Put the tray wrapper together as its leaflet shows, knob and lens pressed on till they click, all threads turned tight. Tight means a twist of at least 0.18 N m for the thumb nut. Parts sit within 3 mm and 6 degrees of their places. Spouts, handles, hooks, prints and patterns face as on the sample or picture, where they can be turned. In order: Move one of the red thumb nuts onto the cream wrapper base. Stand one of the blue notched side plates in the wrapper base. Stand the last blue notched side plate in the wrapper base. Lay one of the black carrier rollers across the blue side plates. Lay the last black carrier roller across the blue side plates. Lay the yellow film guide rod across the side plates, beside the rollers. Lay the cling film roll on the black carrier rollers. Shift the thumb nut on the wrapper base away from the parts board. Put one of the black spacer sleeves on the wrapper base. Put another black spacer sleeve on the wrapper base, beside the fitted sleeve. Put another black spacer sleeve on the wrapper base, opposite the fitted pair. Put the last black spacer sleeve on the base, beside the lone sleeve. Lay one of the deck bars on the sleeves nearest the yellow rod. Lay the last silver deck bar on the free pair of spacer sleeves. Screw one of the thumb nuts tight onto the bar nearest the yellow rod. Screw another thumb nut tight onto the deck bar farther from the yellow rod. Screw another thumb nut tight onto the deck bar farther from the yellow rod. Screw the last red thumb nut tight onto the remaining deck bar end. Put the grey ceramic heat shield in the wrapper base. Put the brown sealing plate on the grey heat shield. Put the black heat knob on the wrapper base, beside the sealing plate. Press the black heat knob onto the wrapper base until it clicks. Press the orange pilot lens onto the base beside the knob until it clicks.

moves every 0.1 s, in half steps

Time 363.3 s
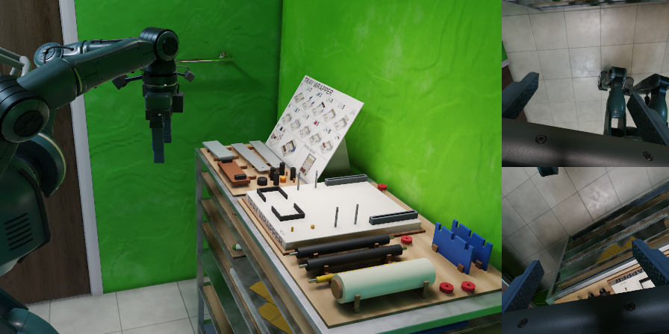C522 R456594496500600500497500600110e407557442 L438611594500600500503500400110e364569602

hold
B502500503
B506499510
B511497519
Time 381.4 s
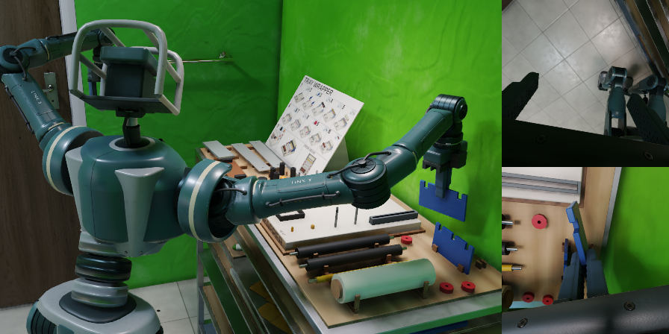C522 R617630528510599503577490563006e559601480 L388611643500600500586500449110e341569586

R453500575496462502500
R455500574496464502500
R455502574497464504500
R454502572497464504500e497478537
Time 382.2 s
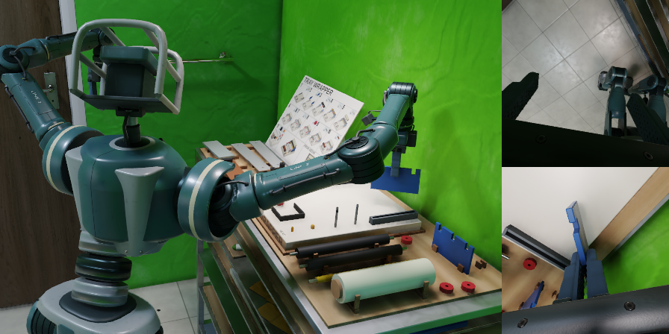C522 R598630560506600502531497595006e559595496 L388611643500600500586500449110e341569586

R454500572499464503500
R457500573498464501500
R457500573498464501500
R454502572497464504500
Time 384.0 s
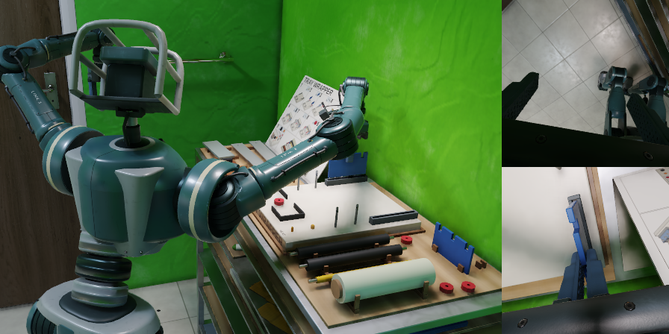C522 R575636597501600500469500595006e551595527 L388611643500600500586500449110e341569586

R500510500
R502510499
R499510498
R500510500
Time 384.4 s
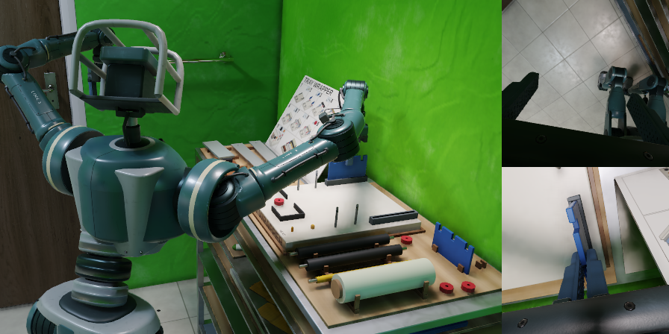C522 R575638597501600500469500595006e552595526 L388611643500600500586500449110e341569586

R500510500
R500510500
R500510500
R500510500
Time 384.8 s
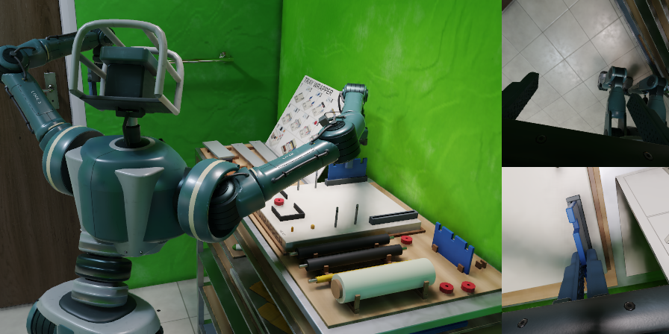C522 R575641597501600500469500595006e553596526 L388611643500600500586500449110e341569586

R500508500
R500504500
hold
hold
R500500500500498500514
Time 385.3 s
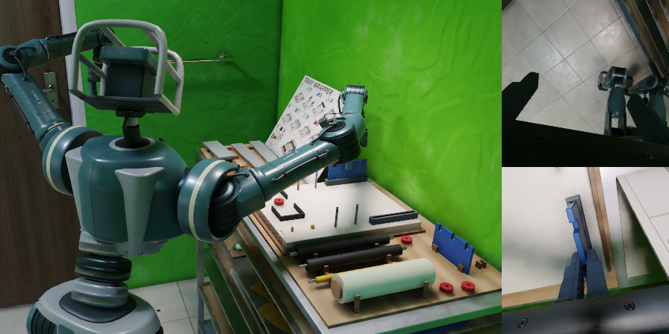C522 R575642597501600500469500595006e553597526 L388611643500600500586500449110e341569586

hold
hold
hold
hold
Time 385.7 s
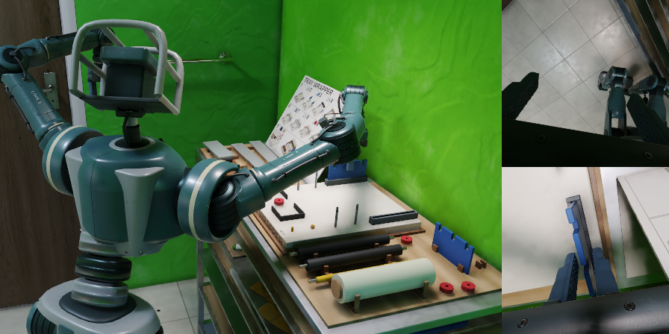C522 R575642597500600500468500595020e553597526 L388611643500600500586500449110e341569586

hold
R500486500
R501466497499502498500
R503438492499504498500e485470505
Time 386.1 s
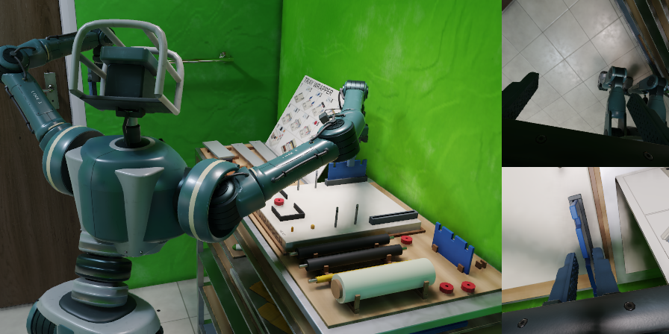C522 R575637596501600500469501595020e552596526 L388611643500600500586500449110e341569586

R508420483500508500500e483462501
R518416463501518502500
R527432443500528500500
R533464429500534500500
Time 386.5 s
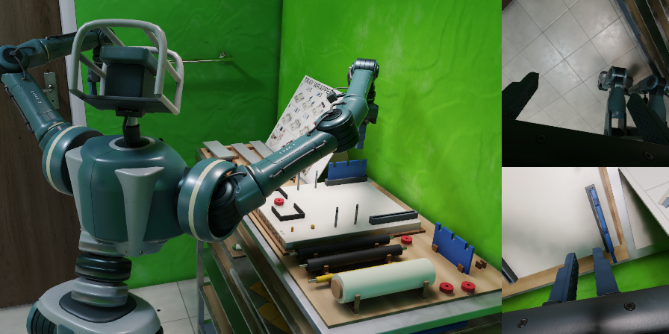C522 R579622589501600500481500598020e550588523 L388611643500600500586500449110e341569586

R537490423500536500500
R539508422500538500500
R539516422500538500500
R539518422500538500500
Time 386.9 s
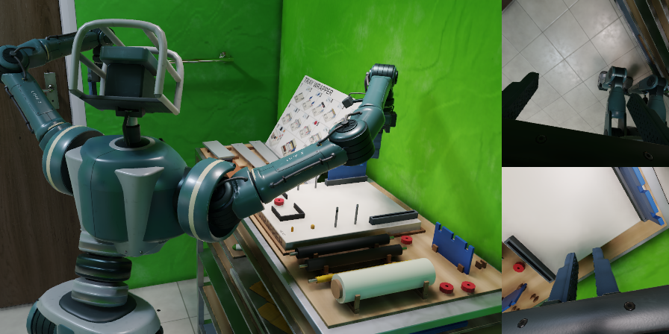C522 R588622570501600500513500599020e556590507 L388611643500600500586500449110e341569586

R537516423500538500500
R537516423498536501500
R537516423498536501500e506514442
R537516423500538500500
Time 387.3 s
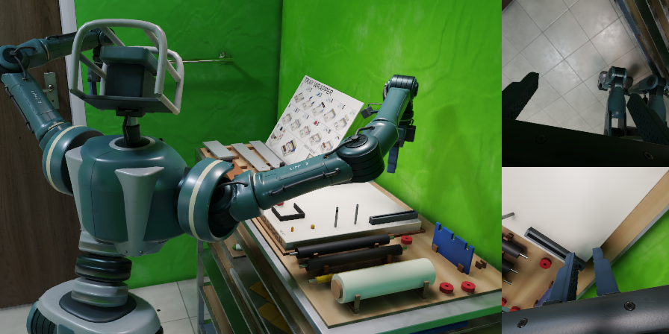C522 R596626553501600500540500592020e558594494 L388611643500600500586500449110e341569586

R539516422500538500500
R537518423500536500500
R537518423500536500500
R537516423500538500500
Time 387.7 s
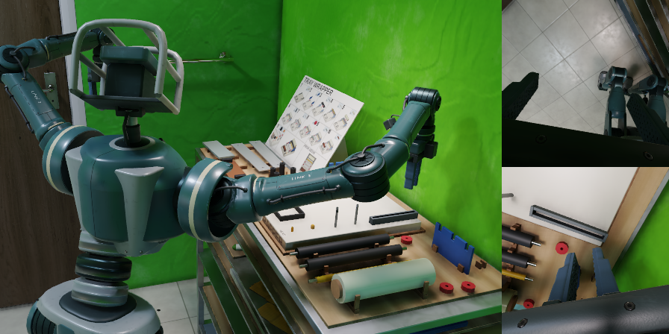C522 R603629538500600500561500579020e559599482 L388611643500600500586500449110e341569586

R539516422500538500500
R540516424500536500500
R539516422500536500500
R537516423500538500500
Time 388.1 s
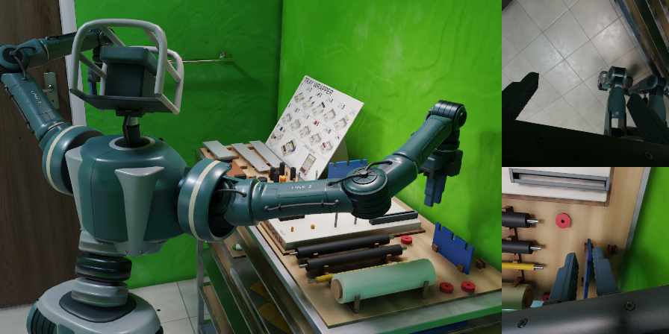C522 R612633519500600501583500556020e559605475 L388611643500600500586500449110e341569586

R536516426500538500500
R532514432498532501500
R527512443498526501500
R520508462499520498500
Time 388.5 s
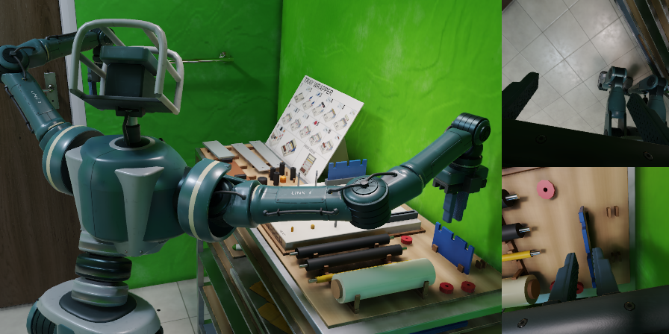C522 R619636505500600500594500535020e558608471 L388611643500600500586500449110e341569586

R513506476499512498500
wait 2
R500500500500500500500
hold
R500502500
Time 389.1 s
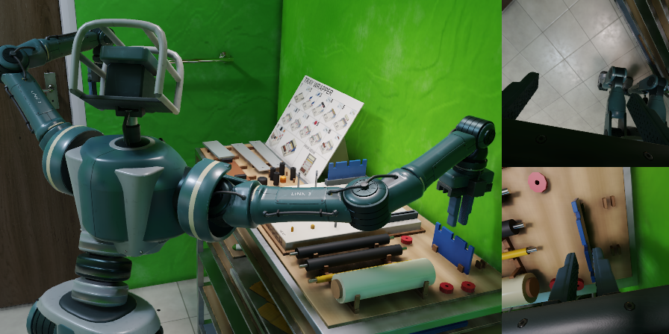C522 R620637503500600500595500532020e558609470 L388611643500600500586500449110e341569586

R500514500
R500530500
R500544500
R500548500
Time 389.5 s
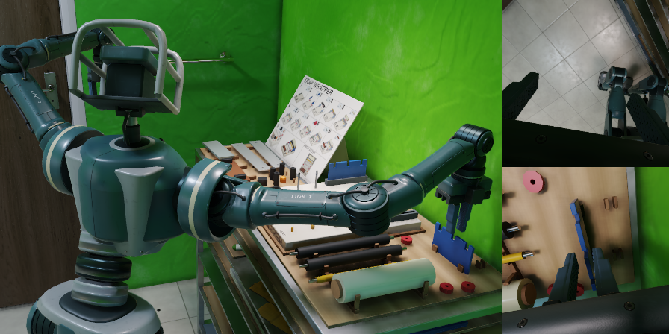C522 R620641503500600500595500532020e558612468 L388611643500600500586500449110e341569586

R500540500
R500528500
R500516500
hold
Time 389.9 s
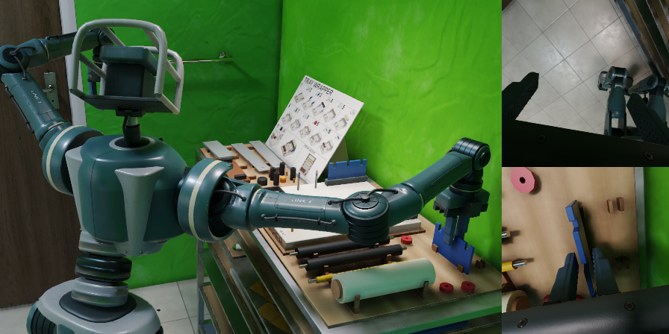C522 R620649503500600500595500532020e557614466 L388611643500600500586500449110e341569586

hold
R500498500500500500480
hold
hold
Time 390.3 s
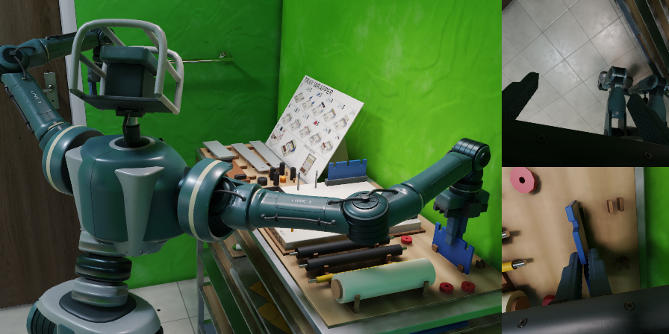C522 R620649503500600500595500532006e557614466 L388611643500600500586500449110e341569586

hold
hold
hold
R500484500
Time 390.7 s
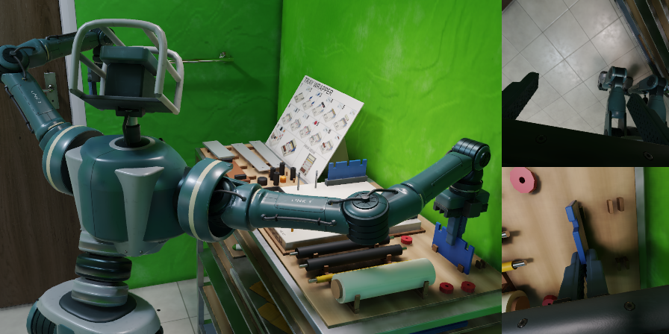C522 R620649503500600500595500532006e557614466 L388611643500600500586500449110e341569586

R499468503500498500500
R492450511500488500500e501474511
R486444518500478500500
R482456524500468500500
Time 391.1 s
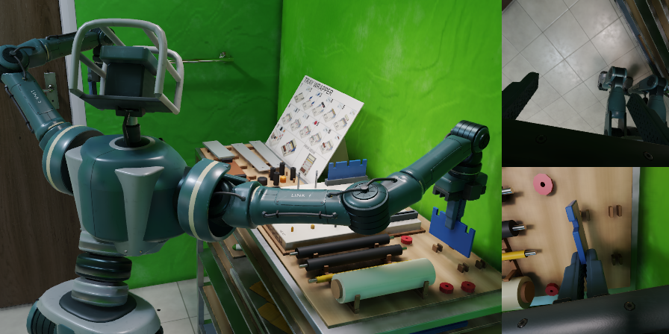C522 R618639506500600500591500543006e558610469 L388611643500600500586500449110e341568586

R480478527500464500500
R479488530500462500500
R479492530500462500500
R479492530500460500500
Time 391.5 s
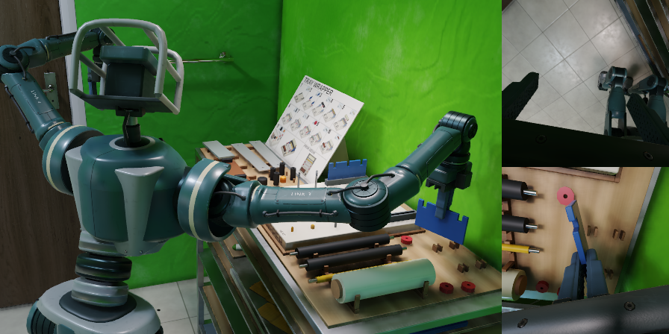C522 R613636512500600500574500567006e558609469 L388611643500600500586500449110e341568586

R479494530500460500500
R479494530500462500500
R479494530500462500500
R479494530500462500500
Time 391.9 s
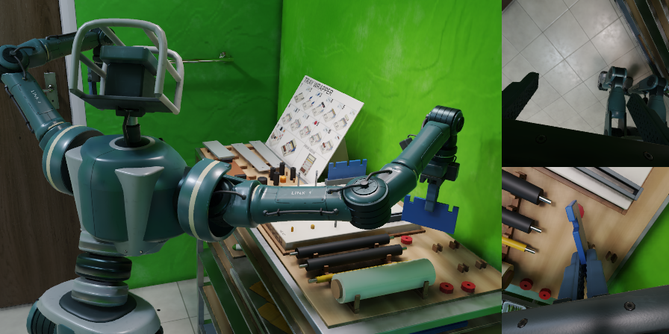C522 R609635519500600500551500586006e558608471 L388611643500600500586500449110e341568586

R479494530500462500500
R479494530501462502500
R479492530501462502500e500488509
R478492528500462500500e499486507
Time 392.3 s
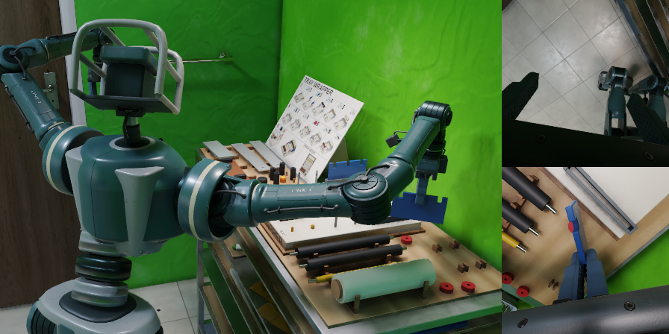C522 R605634524500600500528500596006e558607472 L388611643500600500586500449110e341569586

R478492528500462500500
R479494530500462500500
R480496529500462500500
R479494530500460500500
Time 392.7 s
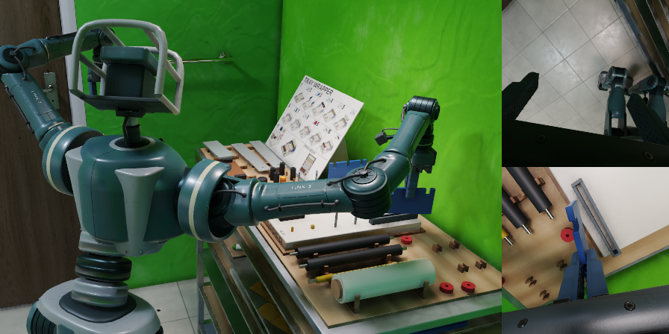C522 R600633531500600500499500600006e558605474 L388611643500600500586500449110e341569586

R479496530500462500500
R481502526500466500500
R485506520502472499500
R489510514502480499500
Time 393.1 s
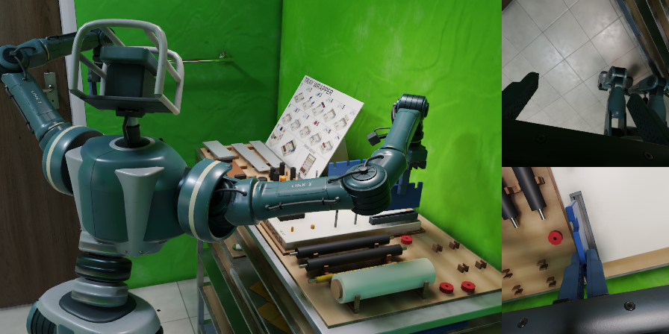C522 R596633537501600500472500596006e559604476 L388611643500600500586500449110e341569586

R493514510500490500500
R497510504500496500500
hold
hold
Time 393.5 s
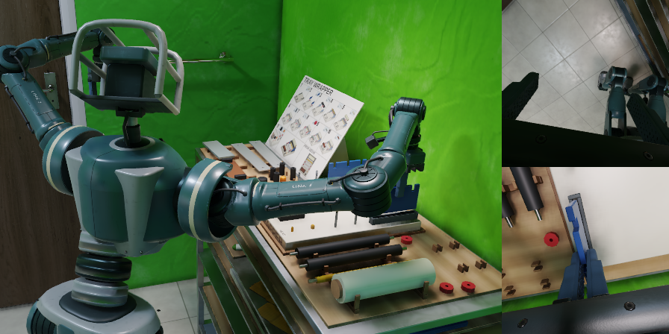C522 R595635538501600500469500595006e559605476 L388611643500600500586500449110e341569586

hold
R500500500
R500504500
R500508500498500501500
R500510500
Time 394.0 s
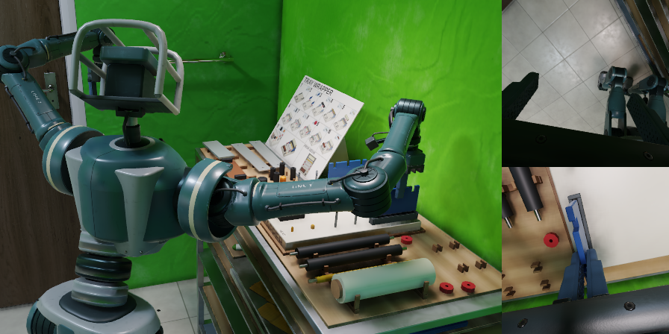C522 R595636538500600500469500595006e559605476 L388611643500600500586500449110e341569586

R500510500
R500510500
R500510500
R500510500
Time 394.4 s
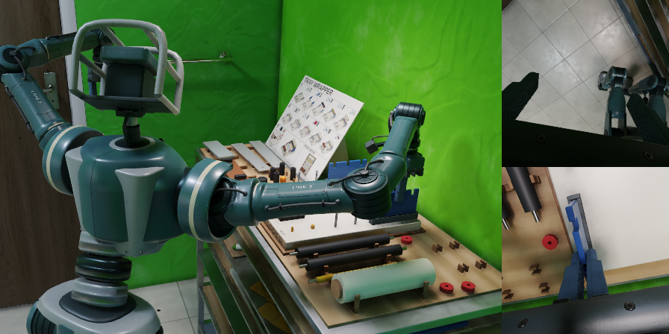C522 R595639538500600500469500595006e559606476 L388611643500600500586500449110e341569586

R500510500
R500508500
R500508500
R500510500
